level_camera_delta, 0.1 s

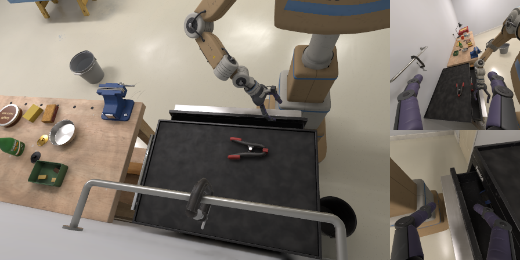R 175 925 504, 61 74 -28, -42 1 -91, 75, tips 0 -46 146, 0 46 146. L 344 406 479, -95 29 -10, 1 36 93, 126, tips 0 75 146, 0 -74 147. Camera 1029, -18 89 42, 98 20 0

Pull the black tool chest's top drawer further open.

R501531505500500500500t500500500i500500501 L500500500
